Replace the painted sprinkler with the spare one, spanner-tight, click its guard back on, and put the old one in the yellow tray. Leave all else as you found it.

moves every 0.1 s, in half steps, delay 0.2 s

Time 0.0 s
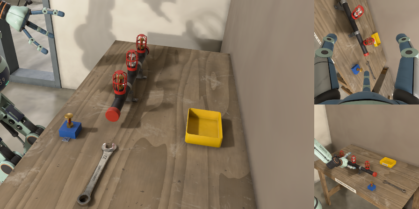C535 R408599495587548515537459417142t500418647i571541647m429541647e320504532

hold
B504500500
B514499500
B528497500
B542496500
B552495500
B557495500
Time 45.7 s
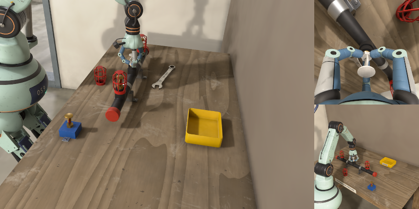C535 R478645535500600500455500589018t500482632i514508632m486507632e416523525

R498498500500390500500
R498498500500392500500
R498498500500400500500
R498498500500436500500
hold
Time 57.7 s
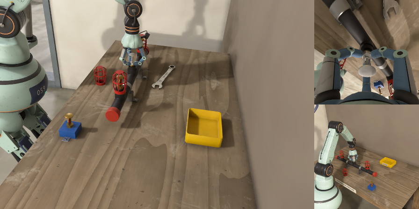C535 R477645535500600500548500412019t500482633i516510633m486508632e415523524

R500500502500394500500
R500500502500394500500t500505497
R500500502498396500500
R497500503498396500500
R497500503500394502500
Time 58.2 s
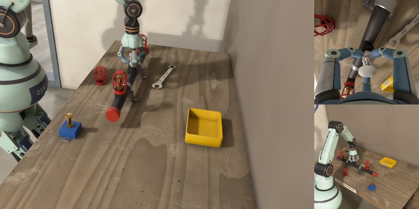C535 R478644535500600500598500482019t500483632i516510633m486509632e415523524

R498500501500396502500
R498500501500396500500
R498500501500396500500i490495493
R498500501498398500500
R496500501498396500500
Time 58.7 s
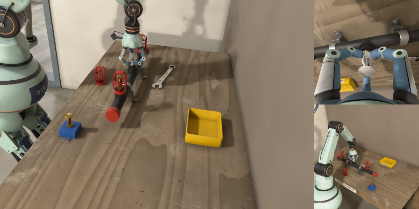C535 R478644535500600500569500572019t500483632i515509632m485509632e415523524

R496500501500394502500
R498500501500394502500
R498500501500396500500i490496493m509495494
R496500501500396500500
R498500500498396500500
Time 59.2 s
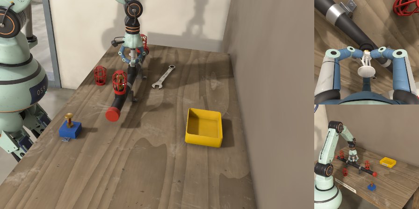C535 R478644535500600500468500595019t500482632i515509632m485508632e415523524

R498500500498396500500
R498500500500396500500
R498500500500396500500
R498500500500404500500
R498500500500440500500
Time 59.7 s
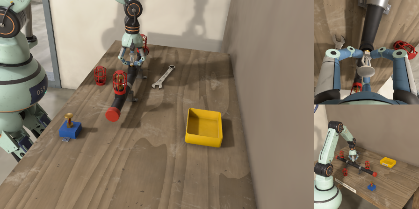C535 R478644535500600500403500525019t500482632i514510632m485508632e415523524

R498500500500480500500
hold
hold
R498500500500510500500t500504498i492497496m507496496
R498500500500526500500t500501500i497499499m503499499
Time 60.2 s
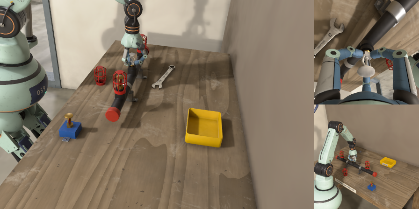C535 R478644535500600500400500498019t500482632i514510632m485508632e415523524

R498500500500558500500t500499500i501501500m499500500
R500500500500588500500t500497500i503502500m497502500
R500500500500600500500t500495499i505503500m495502500
R500500500500602500500
R500500500500602500500
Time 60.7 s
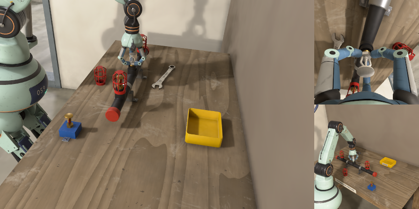C535 R477644535500600500417500555025t500478632i516511632m483510632e415523524

R500500500500604500500t500500501i502500500m498501500
R500500500500604500500
R500500500500604500500m499501500
R502500500502602500500
R502500500502602500500
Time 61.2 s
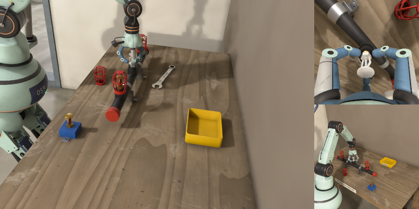C535 R477644535500600499500501600030t500477633i520512632m480511632e415523525

R500500500500604500500
R498500500500602500500
R500500500500602500500
R500500500500602500500
R500500500500604500500
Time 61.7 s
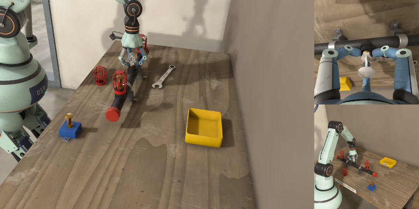C535 R477644535500600499582500557030t500477633i520512632m480512633e415523524

R500500500500602500500
R500500500500602500500
R500500500500602498500
R500500500500602498500
R500500500502602500500
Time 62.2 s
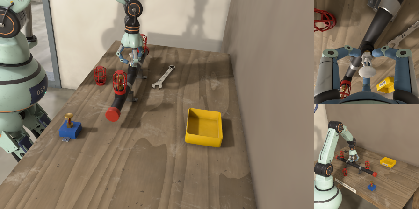C535 R477644535500600499593500464030t500477633i520512632m480512633e415523525

R500500500502602500500
R500500500500596500500
R500500500500558500500
R500500500500522500500
hold
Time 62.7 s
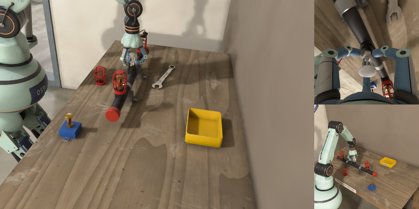C535 R477644535500600500535500406030t500477633i520512632m480512633e415523524

hold
R500500500500496500500t500505499i496498500m504498500
R500500500500494500500
R500500500500494500500t500505500i496497500m504498500
R500500500500494500500t500503500i496497500m504497500
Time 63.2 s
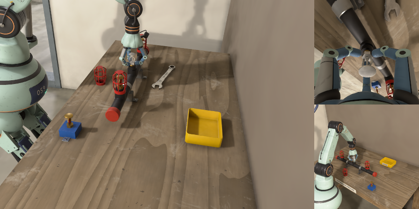C535 R477644535500600500535500406024t500480632i517510632m482510633e415523524

R500500500500492500500t500503500i501500500m504497500
R500500500500484500500t500498500m504498500
R500500500500450500500t500500499i497498498m502499498
R500500500500416500500t500502498i493496497m504498497
R500500500500404500500t500505497i491494495m507497495
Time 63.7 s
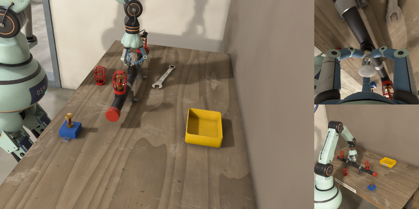C535 R477644535500600500547500412021t500482633i517510633m485508633e415523524

R500500502500400500500i493495496
R500500502500400500500t500505498i492495495m508497495
R500500502500400500500i491494494m509496494
R500500502500400500500t500505497
R500500502500400500500
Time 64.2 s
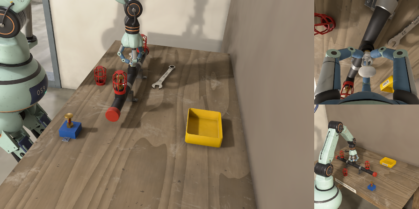C535 R478644535500600500599500485019t500483632i515510632m485508633e415523524

R498500501498398500500
R498500501498400500500
R498500501500400500500
R498500501500398500500
R498500501500398500500
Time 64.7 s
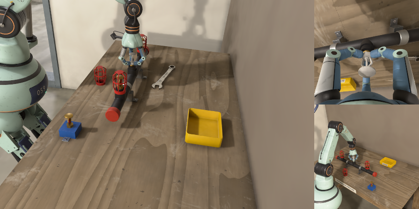C535 R478644535500600500570500571018t500483632i515509632m485508632e415523524

R498500501498398501500
R498500501498400501500
R498500501500400500500
R498500501500400500500
R498498501500400500500
